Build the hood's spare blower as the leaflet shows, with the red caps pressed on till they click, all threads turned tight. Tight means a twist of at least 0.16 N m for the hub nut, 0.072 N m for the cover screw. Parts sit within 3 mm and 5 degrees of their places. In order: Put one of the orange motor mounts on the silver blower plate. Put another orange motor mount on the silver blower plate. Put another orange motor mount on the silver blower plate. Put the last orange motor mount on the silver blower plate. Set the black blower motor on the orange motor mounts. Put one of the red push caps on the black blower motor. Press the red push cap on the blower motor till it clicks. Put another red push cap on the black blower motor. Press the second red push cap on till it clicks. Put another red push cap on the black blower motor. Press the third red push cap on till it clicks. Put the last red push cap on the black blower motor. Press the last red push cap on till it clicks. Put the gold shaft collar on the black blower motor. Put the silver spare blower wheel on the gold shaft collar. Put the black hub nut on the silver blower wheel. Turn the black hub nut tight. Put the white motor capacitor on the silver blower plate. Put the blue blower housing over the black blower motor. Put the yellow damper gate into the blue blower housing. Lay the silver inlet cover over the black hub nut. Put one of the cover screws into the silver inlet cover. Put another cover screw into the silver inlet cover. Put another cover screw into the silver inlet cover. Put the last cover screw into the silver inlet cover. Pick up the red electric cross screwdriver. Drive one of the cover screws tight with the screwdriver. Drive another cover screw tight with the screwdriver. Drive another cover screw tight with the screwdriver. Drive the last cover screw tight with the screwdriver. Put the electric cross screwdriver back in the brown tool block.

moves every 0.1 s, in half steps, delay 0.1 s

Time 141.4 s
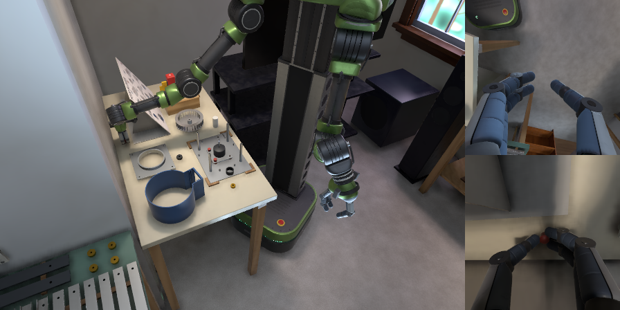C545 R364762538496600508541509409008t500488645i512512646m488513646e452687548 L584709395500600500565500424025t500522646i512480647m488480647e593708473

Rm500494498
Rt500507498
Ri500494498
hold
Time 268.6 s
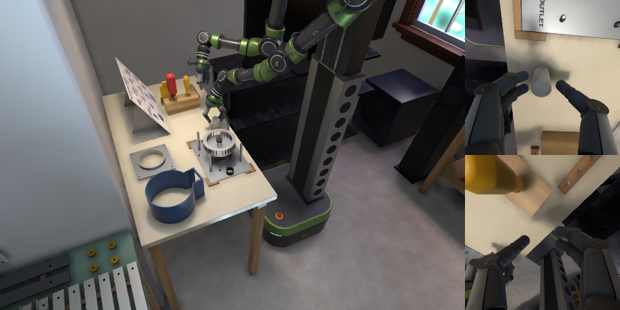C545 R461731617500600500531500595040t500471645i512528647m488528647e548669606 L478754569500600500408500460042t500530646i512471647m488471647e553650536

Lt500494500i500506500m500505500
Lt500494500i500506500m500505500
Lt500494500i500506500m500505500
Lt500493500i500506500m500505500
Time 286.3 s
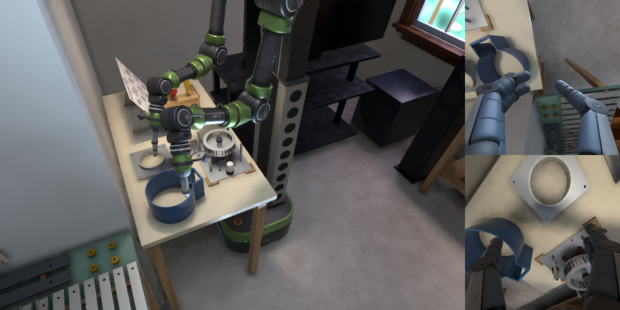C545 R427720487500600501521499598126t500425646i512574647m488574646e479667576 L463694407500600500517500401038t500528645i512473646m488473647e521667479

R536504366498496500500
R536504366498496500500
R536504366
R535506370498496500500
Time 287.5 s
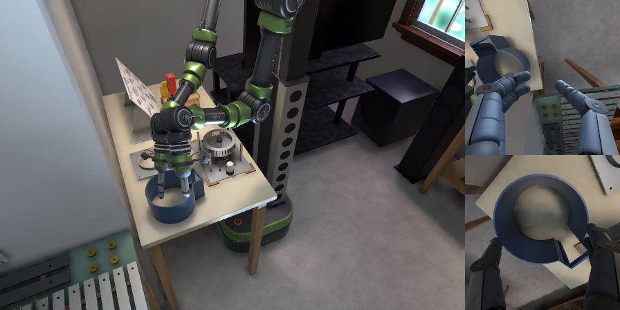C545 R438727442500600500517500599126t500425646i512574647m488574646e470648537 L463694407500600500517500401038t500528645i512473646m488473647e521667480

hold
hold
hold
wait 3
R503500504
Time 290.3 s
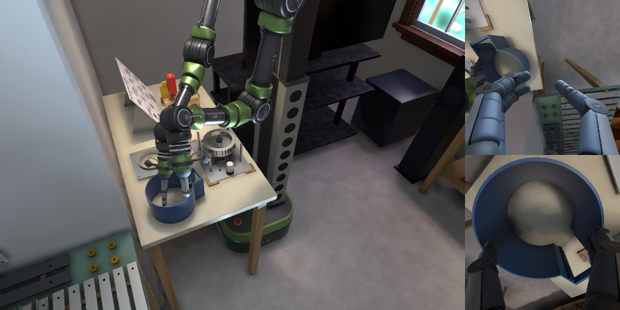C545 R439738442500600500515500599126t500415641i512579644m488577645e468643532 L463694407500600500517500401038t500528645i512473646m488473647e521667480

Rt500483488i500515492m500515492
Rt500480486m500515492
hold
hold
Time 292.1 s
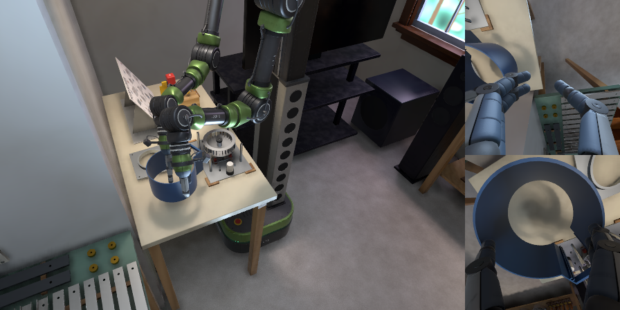C545 R442715455500600500486500599126t500415641i512578645m488577646e473658552 L463694407500600500517500401038t500528645i512473646m488473647e521667480

R529420583500448500500
R538430588500448500500
R549442592500448500500
R561454597500448500500
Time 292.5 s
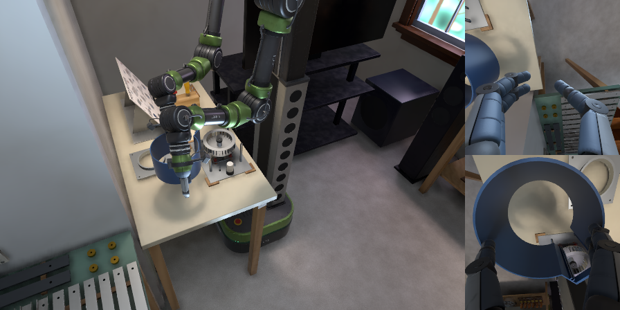C545 R446702467500600500459500591126t500415641i512578645m488577646e475662561 L463694407500600500517500401038t500528645i512473646m488473647e521667479

R572466601502448500500
R583478606502448500500
R594490610502448498500
R598496612502448498500
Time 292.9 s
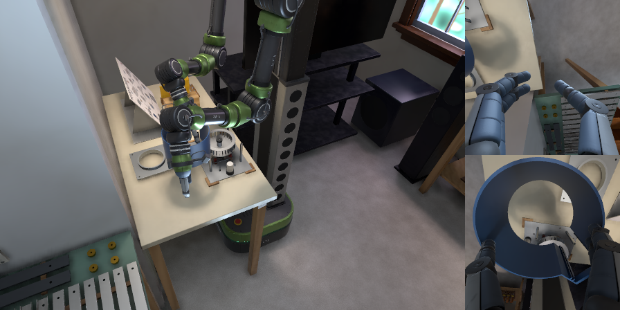C545 R456696482499600500435500576126t500415641i512578645m488577646e480666572 L463694407500600500517500401038t500528645i512473646m488473647e521667479

R602498613502450498500
R600500612500450500500
R597500608500452500500
R583500594500458500500
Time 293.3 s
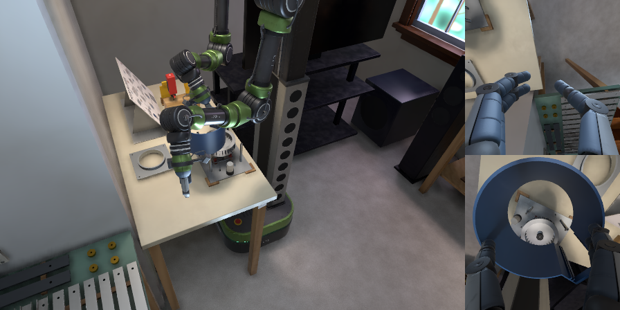C545 R471696500500600500417500556126t500415641i512578645m488577646e488669586 L463694407500600500517500401038t500528645i512473646m488473647e521667479

R569504575502468498500
R545518548502478498500
R526532527
R512542511
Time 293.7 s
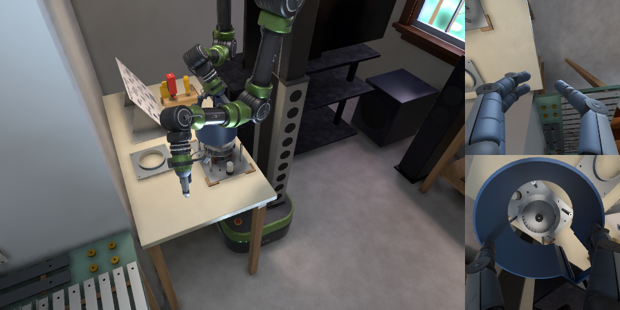C545 R483696513500600500407500538126t500415641i512578645m488577646e492669597 L463694407500600500517500401038t500528645i512473646m488473647e520667479

R505542505
R503530504
hold
hold
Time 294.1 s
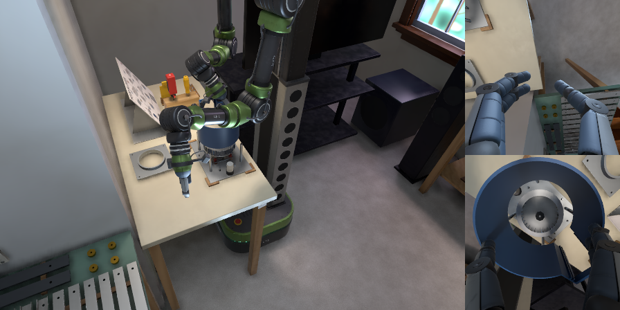C545 R484703514500600500407500536126t500415641i512578645m488577646e493669600 L463694407500600500517500401038t500528645i512473646m488473647e520667479

hold
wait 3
R502500500
hold
hold
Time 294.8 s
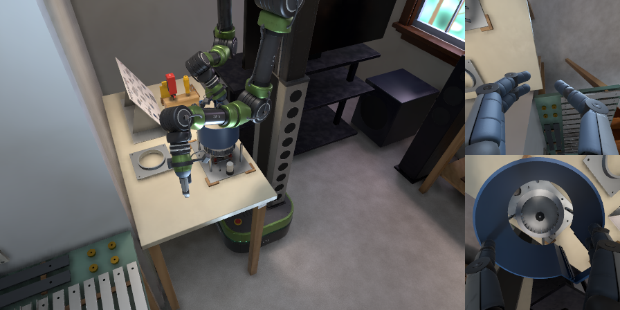C545 R484703514500600500407500536126t500415641i512578645m488577646e493669600 L463694407500600500517500401038t500528645i512473646m488473647e520667479

hold
R502506502
R504512501500500502500
R506518501
R506518501502498502500
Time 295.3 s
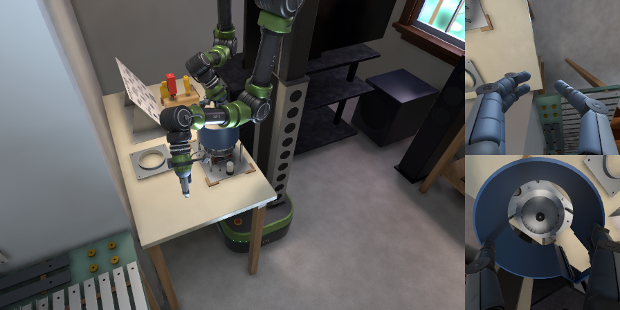C545 R484704514500600500407500536126t500415641i512578645m488577646e493669600 L463694407500600500517500401038t500528645i512473646m488473647e520667479

R506514501
hold
R502502502
hold
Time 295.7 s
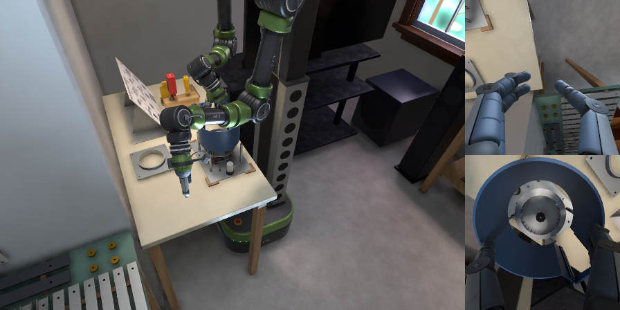C545 R485707513499600501406499535126t500415641i512578645m488577646e493669600 L463694407500600500517500401038t500528645i512473646m488473647e520667479

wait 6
R503500504
R503502504
R503506504
R500510502
R500510502
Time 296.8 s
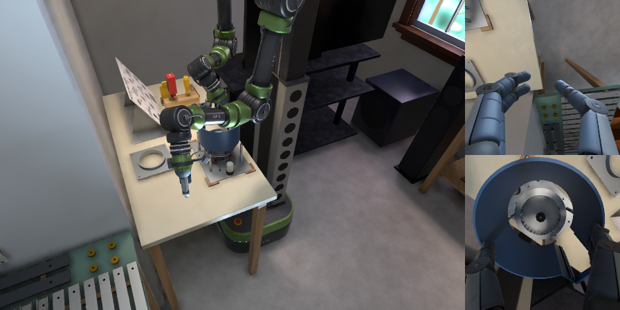C545 R485707514499600501406499535126t500415641i512578645m488577646e493669601 L463694407500600500517500401038t500528645i512473646m488473647e520667479

R500508502
hold
hold
hold
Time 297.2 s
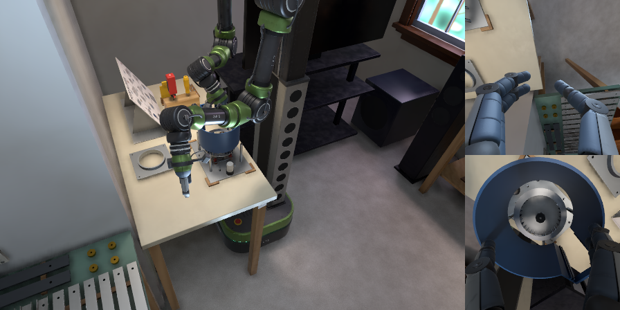C545 R485709514499600501406499535126t500415641i512578645m488577646e493669601 L463694407500600500517500401038t500528645i512473646m488473647e520667479

hold
R502510502
R502520502
R502534502
R503544504
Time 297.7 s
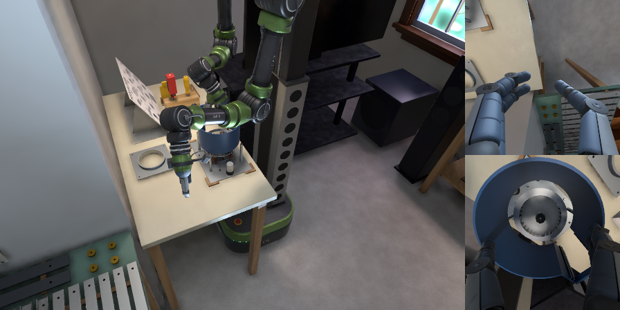C545 R485710514499600501406499535126t500415641i512578645m488577646e493669601 L463694407500600500517500401038t500528645i512473646m488473647e520667479

R503548504
R503552504
R500552502
R500552502
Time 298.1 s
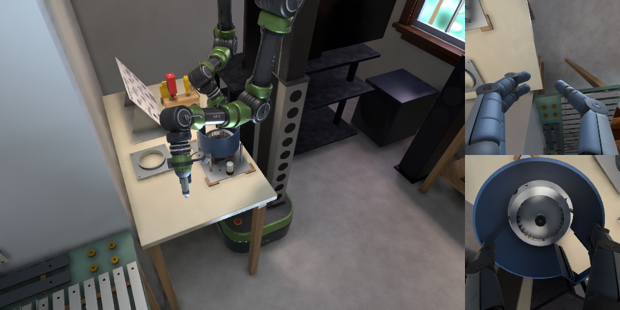C545 R485717514499600501406499535126t500415641i512578645m488577646e493669602 L463694407500600500517500401038t500528645i512473646m488473647e520667479

R500552502
R502550502498502502500
R503546504
R503538504
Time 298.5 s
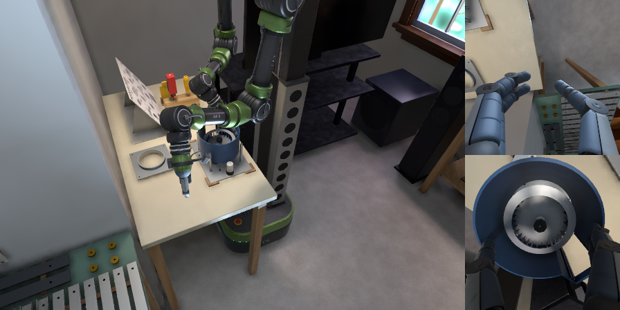C545 R485726514499600501406499535126t500415641i512578645m488577646e493669602 L463694407500600500517500401038t500528645i512473646m488473647e520667479

R501526504500500500500
hold
hold
hold
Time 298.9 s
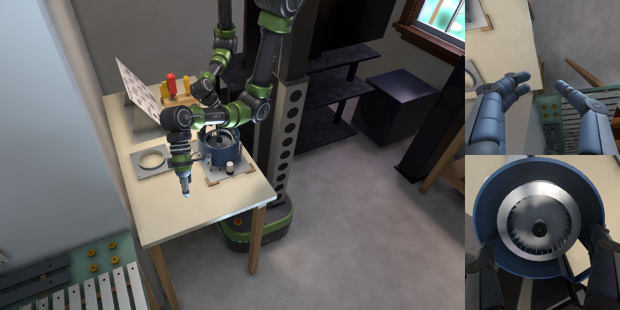C545 R485731514499600501407499535126t500415641i512578645m488577646e493669603 L463694407500600500517500401038t500528645i512473646m488473647e520667479

hold
R502508500
R502518500
R502526500
R502528502
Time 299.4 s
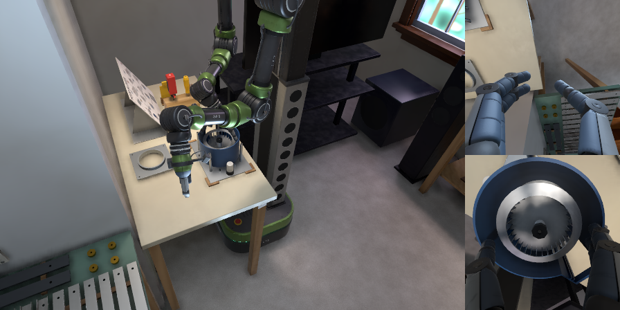C545 R485732514499600501407499536126t500415641i512578645m488577646e493669602 L463694407500600500517500401038t500528645i512473646m488473647e520667479

R502520502
R500512502
hold
hold
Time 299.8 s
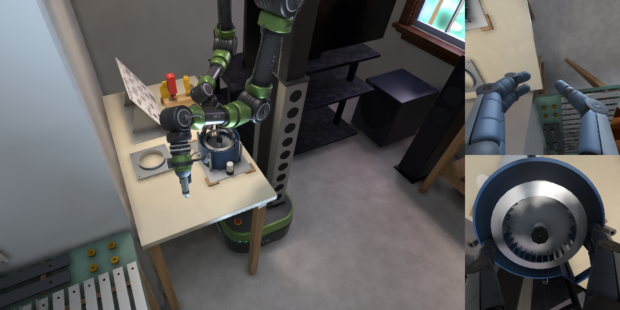C545 R485736514499600501407499535126t500415641i512578645m488577646e493669602 L463694407500600500517500401038t500528645i512473646m488473647e520667479

hold
R502502502500500500500t500493496i500511494m500511494
Rt500498498i500504498m500504498
Rt500500499i500499500m500499500
R502500502t500499499i500499500m500499500
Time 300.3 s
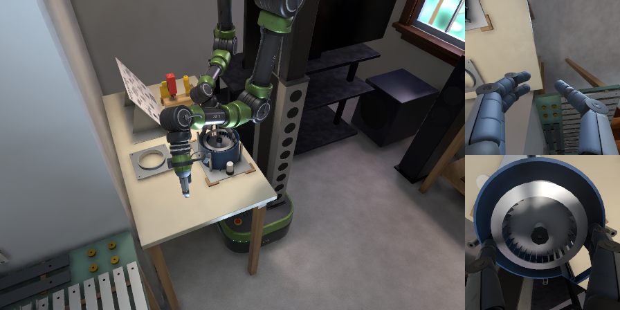C545 R485736513500600501407500535126t500416641i512579645m488578645e493669602 L463694407500600500517500401038t500528645i512473646m488473647e520667479

R502496502t500499500
R502492502
R500484502
R500478502
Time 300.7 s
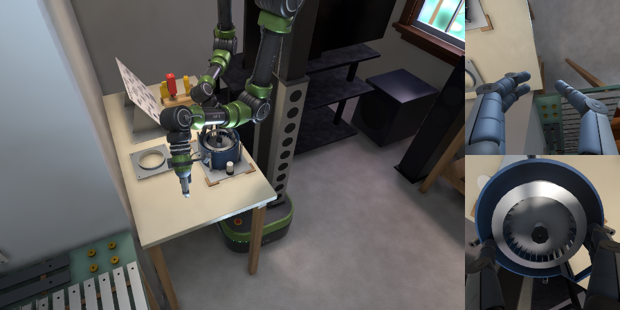C545 R485735513499600501407499535126t500416641i512577645m488576645e493669602 L463694407500600500517500401038t500528645i512473646m488473647e520667479

R500472502
R503470504t500504502i500499501m500499501
R502472502t500507503i500498501
R502478502t500507503i500497501m500498501
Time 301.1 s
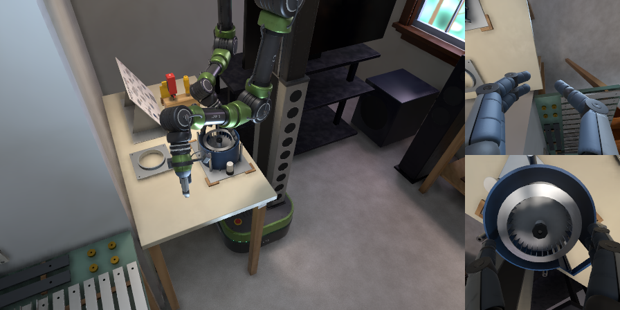C545 R485731514499600501407499535126t500417642i512577645m488576646e493669602 L463694407500600500517500401038t500528645i512473646m488473647e520667479

R500486502t500505503
Rt500503501
Rt500502501
hold
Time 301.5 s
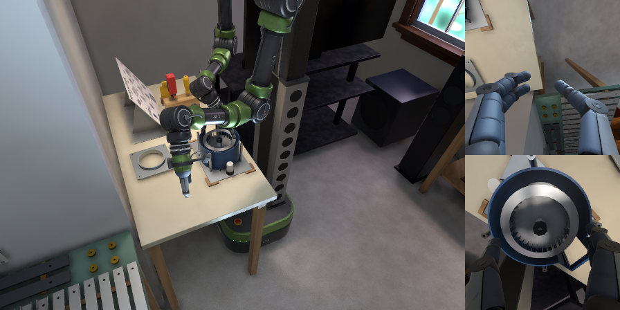C545 R485728514499600501407499535126t500424645i512574646m488575646e493669602 L463694407500600500517500401038t500528645i512473646m488473647e520667479

Rt500501500
hold
R502500502 L501500504t500496500i500504500m500504500
R500488502 L498500514500494500500m500505500
R499474504500498500500 L494498529500488500500t500496500i500504500m500505500
R487454520498492500500 L485496556498476500500t500499500i500501500m500501500
R473442540496486501500 L474492580496466503500t500495499i500504499m500504499
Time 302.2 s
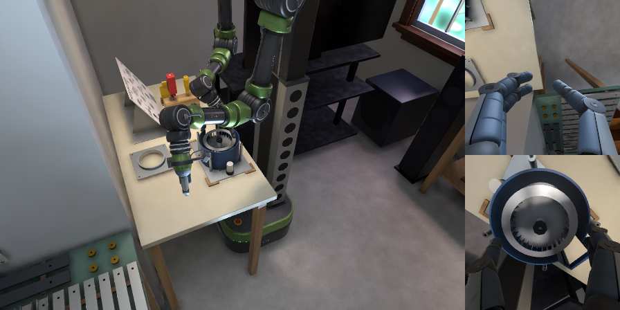C545 R485727513499600501406499535126t500425645i512574646m488575646e493669602 L463694408500600500519500402030t500524645i512477646m488477647e520667480

R453440553492482503500 L464490590493462507500t500499500i500501500m500502500
R437442555487482506500 L453488587491462511500t500494498i500504499m500505498
R426448548481484509500 L441486583488466516500t500499500i500501500m500501500
R419450539478488513500 L426484579485470520500t500495499i500504499m500504499
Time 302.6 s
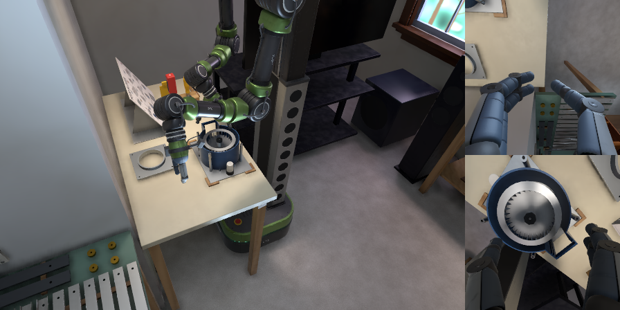C545 R479718520498600497404499528126t500425645i512574646m488575646e496668606 L457692420497600497537498407025t500521645i512479646m488480646e520668483

R404450533472490520500 L410482581484472528500t500502501i500499501m500498501
R389446529470490528500 L396482583484474534500t500503501
R377444529471490536500 L388482586489476540500
R373444529473490542500 L387482588494478543500
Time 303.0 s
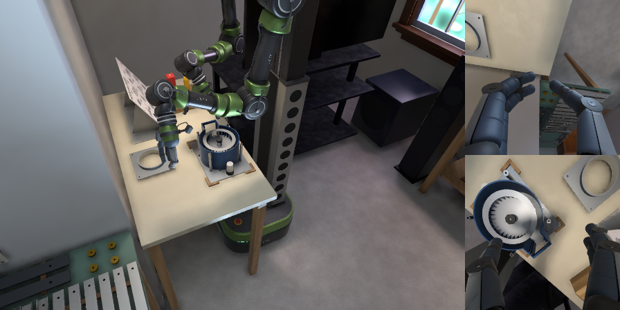C545 R464709525490598482403495522126t500425645i512574646m488575646e501668609 L444690433486598487552496415023t500520645i512480646m488481646e518667486

R371448534480490547500 L389484590500480546500
R372450537485488551500 L393486593506480548500
R375454545493486551500 L400488594515478548500
R379456549499484553500 L406488595520478546500
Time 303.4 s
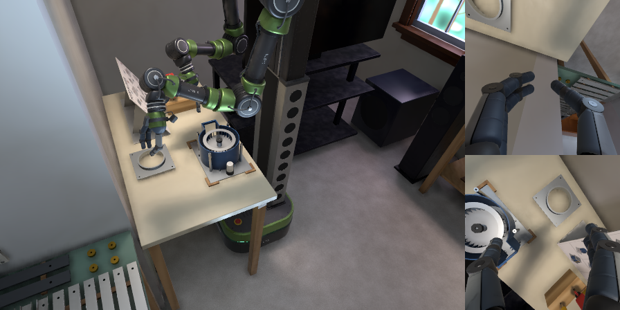C545 R443700530470590469405475518126t500425645i512574646m488575646e505667607 L426687446465592482561508421026t500522645i512479647m488480646e513667488

R386458554505482552500 L416490594526476543500
R395460559511478553500 L424492593530476540500
R404464563519476550500 L434494592535474538500
R412468568525476547500 L442494591537474533500
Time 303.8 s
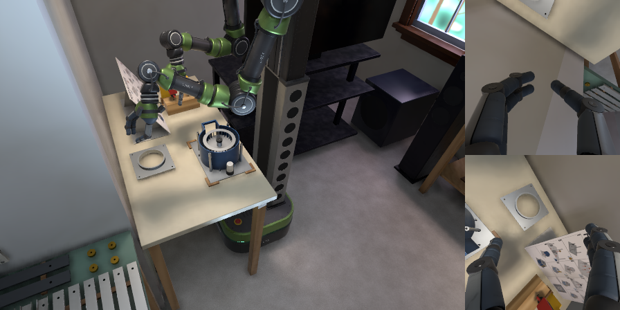C545 R424693537450579464414450509126t500425645i512574646m488575646e506668604 L411685461446583486566532432026t500522645i512479647m488480646e509666490

R423472571530476542500 L451494587540472529500
R431474574535474538500 L457494587542472527500
R442478576539474533500 L463496584543470522500
R448480580542472531500 L467496583545470518500
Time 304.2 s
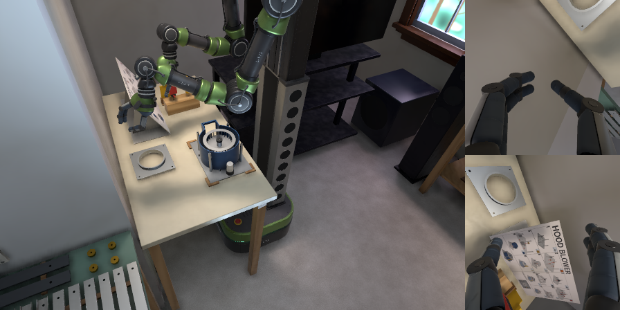C545 R410688548437570467429431489126t500425645i512574646m488575646e505668601 L401684475434575493568555451026t500522645i512479647m488480646e507665492

R457482583546472526500 L473496580544470514500
R463484586549472522500 L478496580546470510500
R470486589551474515500 L486498579545470506500
R476486592552474511500 L490498578547470504500
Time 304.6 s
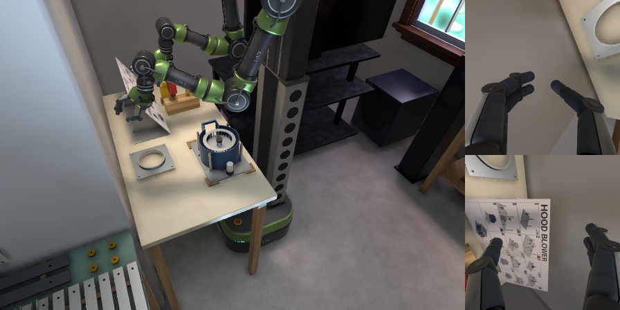C545 R402685561431567473443427462126t500425645i512574646m488575646e505668600 L396683488428569498568570478026t500522645i512479647m488480646e505664493

R485488597553476505500 L494498577546470500500
R491488600555476501500 L499498579546468496500
R500490605554478495500 L503498578545468492500
R509490610555480489500 L507500580545468488500
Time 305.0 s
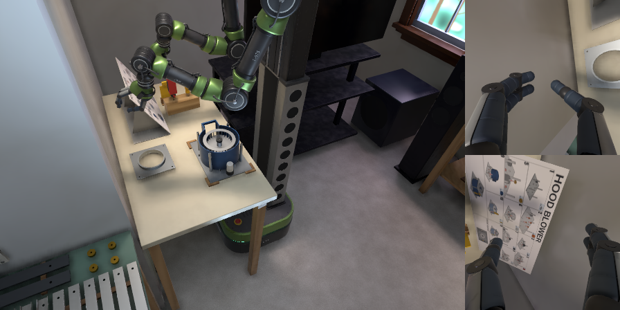C545 R399682576432571482454439436126t500425645i512574646m488575646e504668598 L394682501427568503568573507026t500522645i512479647m488480646e503664494

R517492613552482483500 L511500579544470484500
R526492618551484477500 L515500581544470480500
R537494622549488471500 L521500582541472476500
R547498625544490466500 L525500583539472475500
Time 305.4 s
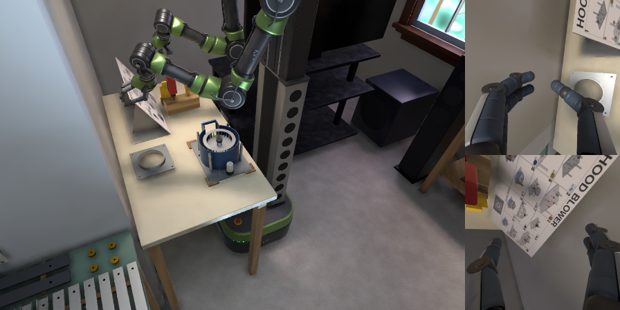C545 R400681594438579496458464417126t500425645i512574646m488575646e504668597 L395682513432573508570562536026t500522645i512479647m488480646e501663496

R559502625537492463500 L529498583536472471500
R569504626531494458500 L534498584536472467500
R579508623522496455500 L538498586531472463500
R585512622514498452500 L542498589529474460500
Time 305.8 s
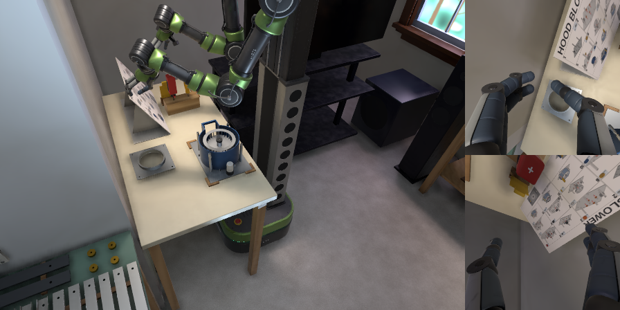C545 R408681614454588511459491409126t500425645i512574646m488575646e504668594 L399682527441580513570542558026t500522645i512479647m488480646e499662498

R587514619503498451500 L547498591523474459500
R586518617496498452500 L549498590518474455500
R578518613488494457500 L553498592512474454500
R567516604483492464500 L553498592508474453500
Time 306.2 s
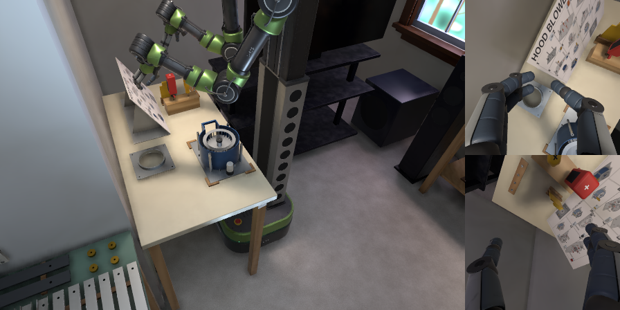C545 R422683634478596515460505408126t500425645i512574646m488575646e502669591 L406682541458589517567518572026t500522645i512479647m488480646e497661501

R551514594482488470500 L553498594500474456500
R538512588483484478500 L553500592494472456500
R523510594486478484500 L549500592488470459500
R511508599490474489500 L543498595485468464500
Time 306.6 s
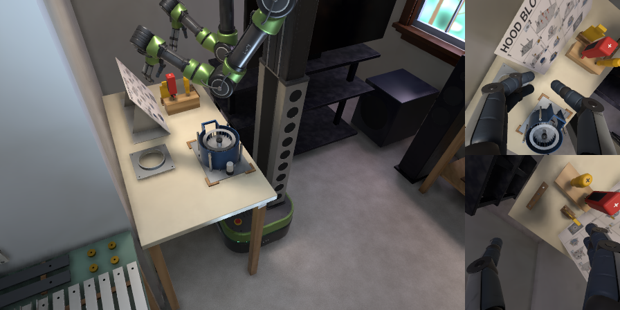C545 R431685649496600505466503406126t500425645i512574646m488575646e495669592 L414682556479597514558501581026t500522645i512479647m488480646e493658507

R502504589495476495500 L531498599486464470500
R499502569498480498500 L518496605487458476500
R499500540 L505496608490454483500
L495494612493450491500
